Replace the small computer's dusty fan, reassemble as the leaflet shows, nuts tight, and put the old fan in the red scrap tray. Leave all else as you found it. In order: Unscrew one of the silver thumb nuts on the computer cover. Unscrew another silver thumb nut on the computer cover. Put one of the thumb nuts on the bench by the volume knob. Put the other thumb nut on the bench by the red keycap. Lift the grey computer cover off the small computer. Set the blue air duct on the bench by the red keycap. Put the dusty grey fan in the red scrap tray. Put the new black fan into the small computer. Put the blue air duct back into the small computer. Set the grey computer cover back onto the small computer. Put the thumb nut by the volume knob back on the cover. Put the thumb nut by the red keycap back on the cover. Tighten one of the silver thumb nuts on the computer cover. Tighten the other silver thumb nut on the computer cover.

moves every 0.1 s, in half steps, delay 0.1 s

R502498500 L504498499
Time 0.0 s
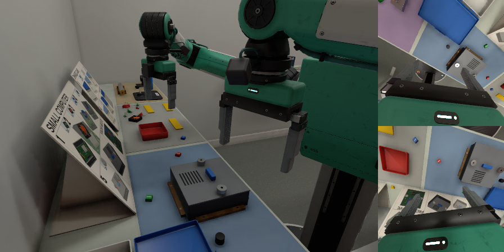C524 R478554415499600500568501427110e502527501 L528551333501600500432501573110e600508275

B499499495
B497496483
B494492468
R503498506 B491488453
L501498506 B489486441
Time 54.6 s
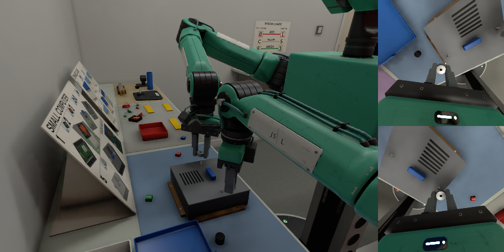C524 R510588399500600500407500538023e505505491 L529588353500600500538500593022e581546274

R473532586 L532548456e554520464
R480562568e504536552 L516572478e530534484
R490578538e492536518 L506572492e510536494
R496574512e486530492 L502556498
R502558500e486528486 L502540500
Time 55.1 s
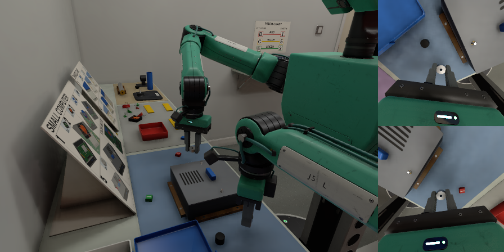C524 R505601416500600500407500538023e505513502 L535603344501600500538500593022e589553269

R504536500 L502526500
L502512500
R502502502500500500521 L502502502500500500522
hold
R500500500 L502500500
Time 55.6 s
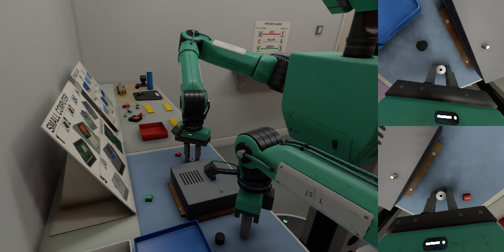C524 R505608416500600500407500538037e504516501 L535609344500600500538500593034e589555269

hold
hold
hold
R502478500 L500474502
R500452500 L500448502
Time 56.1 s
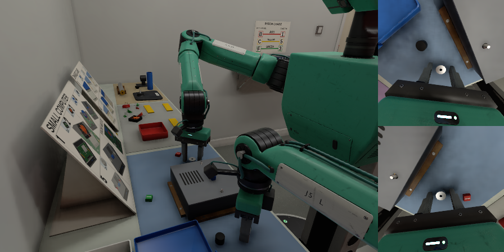C524 R505606416500600500407500538044e504515502 L535607344501600500538500593044e589554269

R502426500 L500422504500502500500
R502414502 L498410512500508500496
R500428504e516468514 L482424540500528500500
R498452506e512476510 L466450570500548500500
R496476504 L455476588500558500500
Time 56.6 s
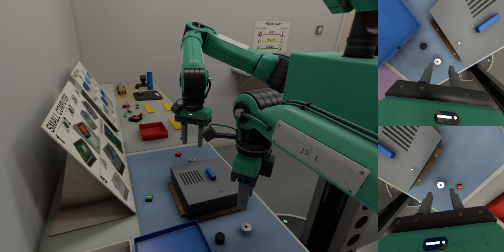C524 R505588417500600500407500538044e508507506 L531588352500600500556500583040e580545275

R498492502 L453488592500562500500e416488571
L453492592500564500500
L455494588500562502500
L466496570500550502500
L478496550500534502500
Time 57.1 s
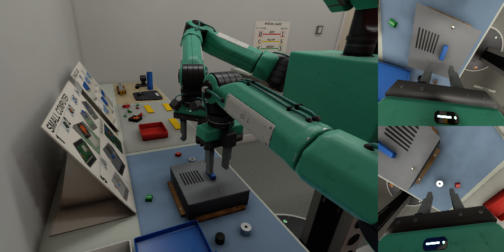C524 R504588417500600500407500538044e508506506 L518586376501600500591500541040e560543294

L490498526500518500500
hold
L502498498
hold
hold
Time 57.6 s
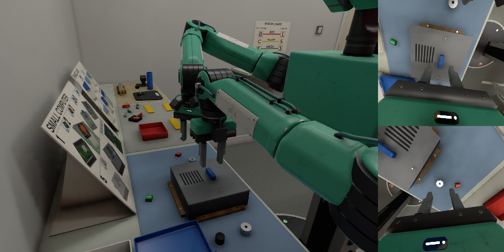C524 R504588417500600500407500538044e508506506 L517586379501600499594500534040e557543297

hold
hold
L502498498
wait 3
L504522500
L504544500500502502500
L502546500
L502536500
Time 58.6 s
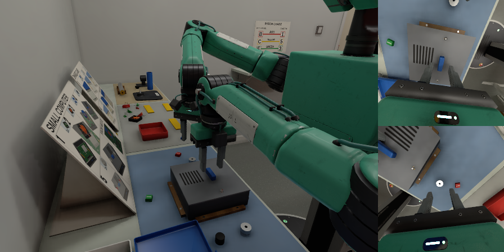C524 R504588417500600500407500538044e508506506 L517591379500600499594500533040e558546297

L504520500
L502504500
L502498500
L502498500502500500460
hold
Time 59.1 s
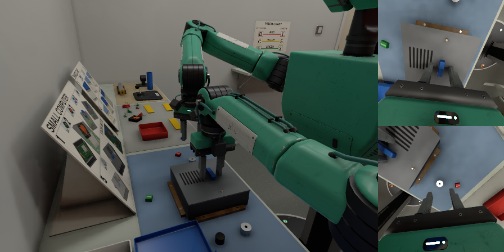C524 R504588417500600500407500538044e508506506 L517596379500600500594500533035e558549296

hold
hold
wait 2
L502484500
L502468498
L506452492e502472494
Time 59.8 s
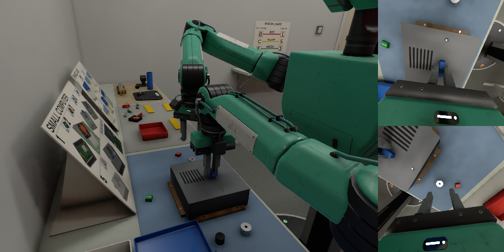C524 R504588417500600500407500538044e508506506 L517593379500600500594500533013e558547296

L510442478e510464484
L520458450
R502496496498494500528 L529482424
R502500476500464500500 L535498410
R502500456500430502500 L535498410
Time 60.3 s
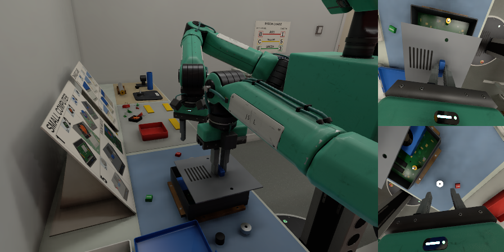C524 R504587416500600499405500533060e508507506 L521585366500600500594500533013e565543288

R502500442500406502500e476514444 L535498410
R500498438500394500500e478512438 L535498412
R502498434500390500500e478516434 L535496414
R502498434500390500500e480520438 L533496420
R500498436498390500500e482522438 L524496436
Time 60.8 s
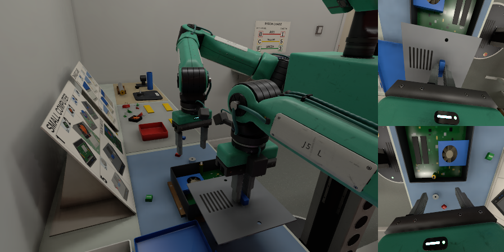C524 R504588400500600500417500444072e503510492 L530585342500600501594500533013e585544271

R500498436498390502500e484526440 L518498456
R500498438498390502500e488522438 L508498480
R500500438500390500500e490524438
R500500444500404500500e492522444 L502496502
R500500456498420500500e496516454 L502496502
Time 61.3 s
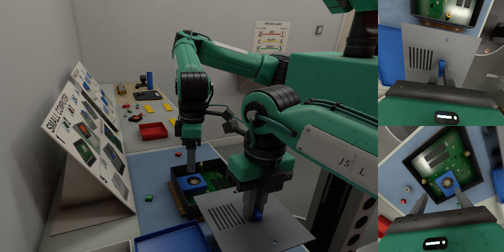C524 R504588382500600500506500400072e499516475 L533585334500600500594500533013e594544266

R502498476498454502500e498512474
R502498494500486502500
R502498502500498500500
hold
hold
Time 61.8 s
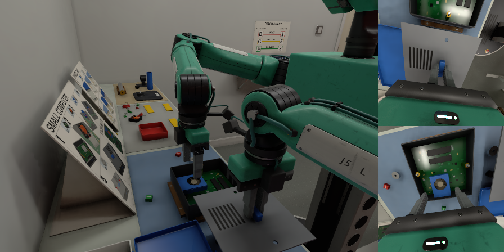C524 R504588377500600500534500406072e499518469 L533585334500600500594500533013e595544266

hold
hold
L500496504
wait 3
R502514502
R502534502
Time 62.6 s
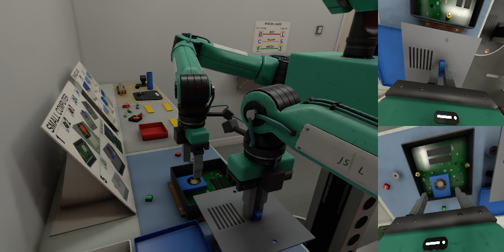C524 R504589377500600500534500406072e499519469 L533585334500600500594500533013e594544266

R502550504
R502554504
R502546504
R502532502
R502514502
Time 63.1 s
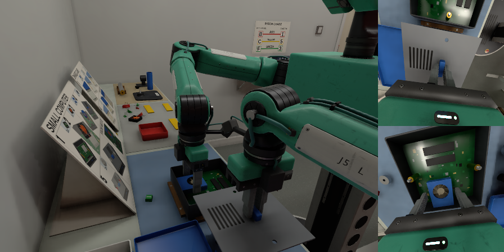C524 R504601377500600500534500406072e497525468 L533585334500600500594500533013e594544266

hold
hold
R500498502498500500495
hold
R502498502500500500495
R502498502500500502495
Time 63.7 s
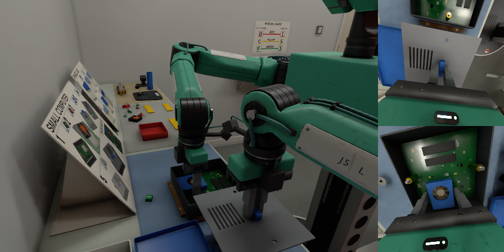C524 R504602377500600499534499406067e497526469 L533585334500600500594500533013e594544266

R502498500500500502495
R502498502500500500495
R502498502500500500495
R500500502500500500495
hold
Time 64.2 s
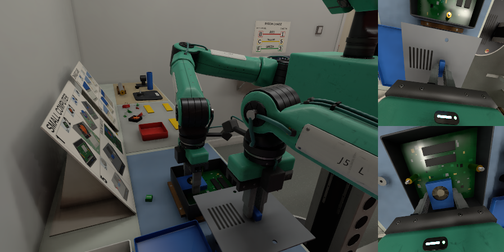C524 R504602377500600500534500406057e497526468 L533585334500600500594500533013e594544266

R502498502500500500495
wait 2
R500478502
R500454504e504474504
R492432516e506464518 L502496504
R480426532e506470536
R464450556e506482558
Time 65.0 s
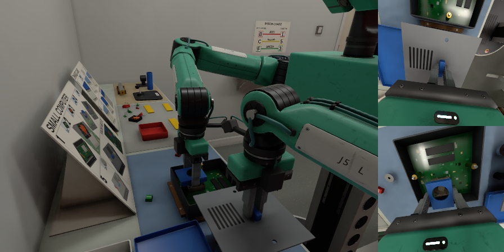C524 R503593378499600500534500406057e498521470 L533585334500600500594500533013e594544266

R451480576
R445494584
R445500586
R445504586
R449512580e510514562
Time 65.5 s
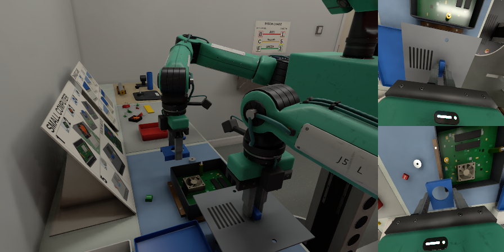C524 R490587397500600499534500406057e500520490 L533585335500600500594500533013e594544266

R462540560e506520542
R476568536e498534518 L502498500
R490576516e494538504
R498566506e494532498
R502546502
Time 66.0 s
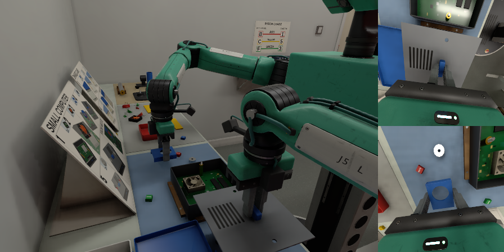C524 R481600411500600500534500406057e501527500 L533585335500600500594500533013e594544266

R504530500
R502514500
R502502500500500500515
hold
hold
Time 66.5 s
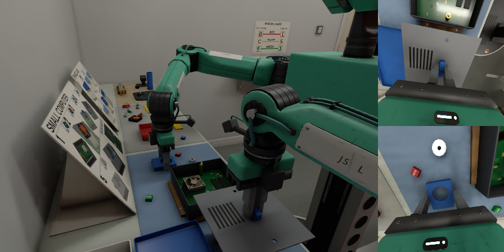C524 R481607411500600500534500406064e500530500 L533585335500600500594500533013e594544266

hold
hold
hold
R502474502
R502446500
R504418496
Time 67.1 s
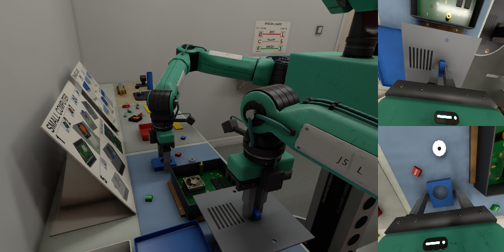C524 R481602411500600500534500406072e500528500 L533585335500600500594500533013e594544266

R512408488500500500495e506456494
R532428460
R552462432500500500497
R563486418
R565496414
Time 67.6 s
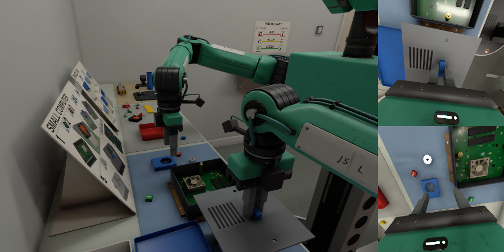C524 R489587400500600500534500406064e500520495 L533585335500600500594500533013e594544266

R567502414e491494412
R565502418e497488414
R552500436e498496434
R536498456e500500450
R520498478
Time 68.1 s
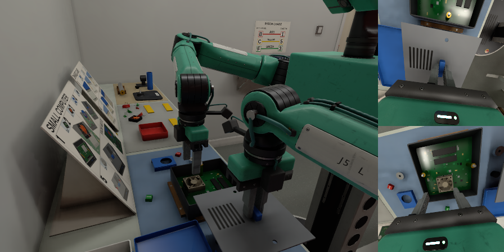C524 R505588379500600500534500406064e499518471 L533585334500600500594500533013e594544266

hold
hold
hold
hold
hold
R500516502
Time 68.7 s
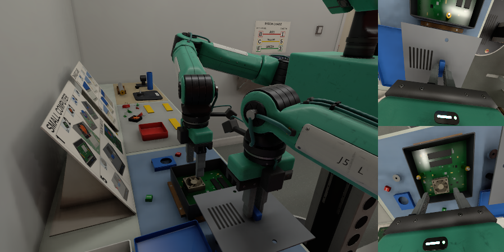C524 R506588378500600500534500406064e499518470 L533585334500600500594500533013e594544266

R500536502
R502550502
R502554502
R502544502
R502530502
